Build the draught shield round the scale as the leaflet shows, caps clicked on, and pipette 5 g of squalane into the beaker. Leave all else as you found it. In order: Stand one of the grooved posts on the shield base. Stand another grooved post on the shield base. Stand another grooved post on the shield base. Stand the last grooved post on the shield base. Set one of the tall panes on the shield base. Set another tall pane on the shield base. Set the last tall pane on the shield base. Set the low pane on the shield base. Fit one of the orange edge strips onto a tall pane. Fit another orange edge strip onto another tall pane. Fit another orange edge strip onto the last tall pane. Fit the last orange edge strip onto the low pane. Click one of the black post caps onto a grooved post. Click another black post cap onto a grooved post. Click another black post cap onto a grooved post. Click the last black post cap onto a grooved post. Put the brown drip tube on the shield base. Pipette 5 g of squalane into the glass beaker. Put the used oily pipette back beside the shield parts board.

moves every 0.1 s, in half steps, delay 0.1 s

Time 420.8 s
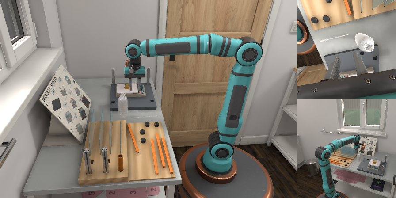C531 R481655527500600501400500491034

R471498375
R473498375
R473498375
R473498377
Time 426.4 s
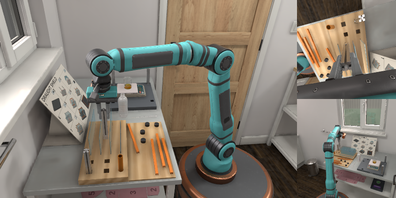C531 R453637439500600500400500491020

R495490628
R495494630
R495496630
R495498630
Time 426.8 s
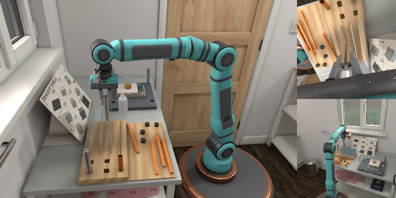C531 R452636463500600499400500491020

R495498630
R495498630
R493498630
R493498630
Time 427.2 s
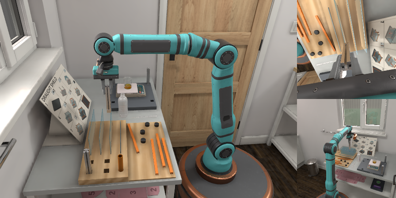C531 R451636487500600499400500491020

R495500630
R495514626
R495528624
R494542622
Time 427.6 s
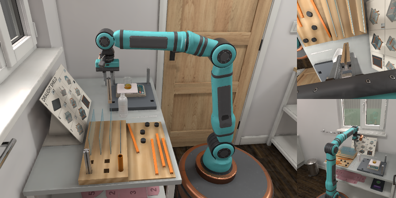C531 R449638513500600499400500491020

R494546620
R496548620
R496548620
R494548620
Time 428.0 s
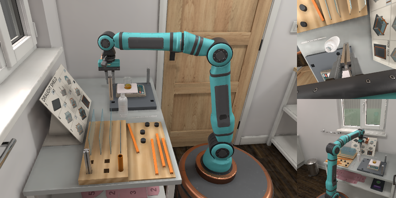C531 R448648535500600499400500491020

R494548616
R495552602
R497556584
R498552552
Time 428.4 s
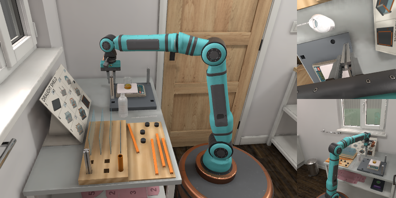C531 R447656553500600499400500491020

R500540524
R501520506
R502506500
hold
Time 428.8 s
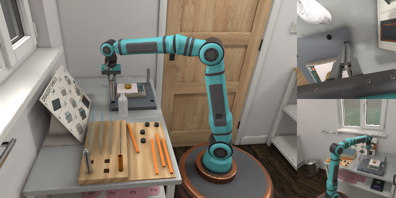C531 R446663558500600500400500491020

hold
hold
hold
R500498498
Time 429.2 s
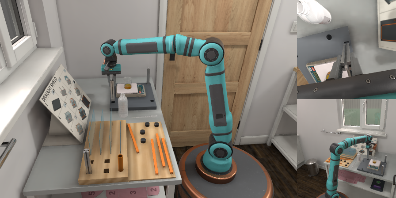C531 R446663558500600500400500491020

hold
hold
hold
hold
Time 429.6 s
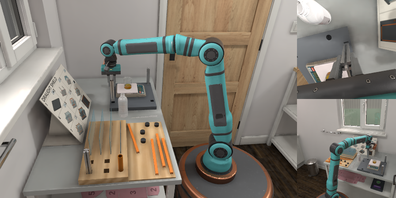C531 R446663558500600500400500491020

R504500500
R504506500
R502508500
R502510500
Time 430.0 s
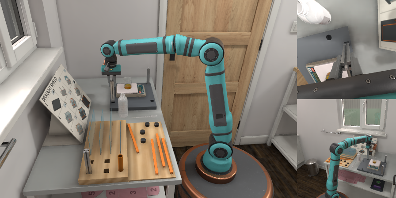C531 R446664558500600500400500491020

R502510500
R502510500
R502508500
R502508500
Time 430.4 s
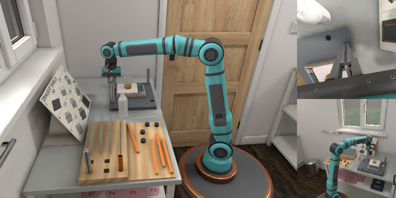C531 R446667558500600500400500491020

R502508498
R502510498
R502510498
R502510500
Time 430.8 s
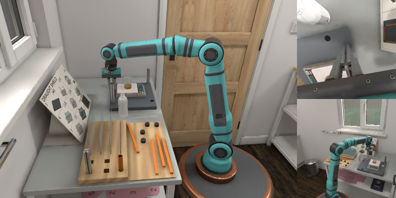C531 R446669558500600500400500491020

R502508500
R502508500
hold
hold
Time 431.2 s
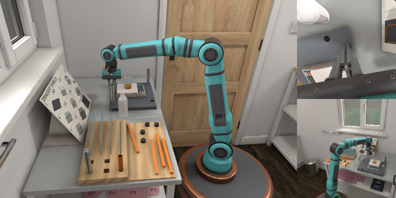C531 R446671558500600500400500491020

R502500500
hold
hold
R502498500500500500514
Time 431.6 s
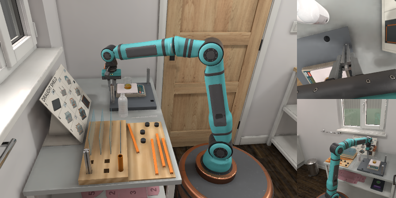C531 R446671558500600500400500491020

hold
R502496500
hold
hold
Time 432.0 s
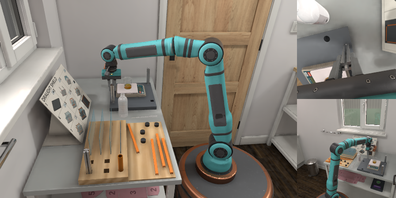C531 R446671558500600500400500491034

hold
hold
hold
R502478500
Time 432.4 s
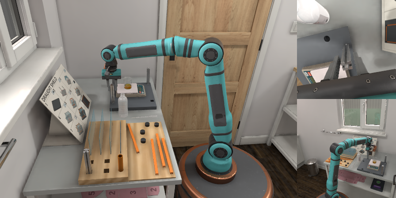C531 R446671558500600500400500491034

R500454498
R501424486
R501412470
R498430434
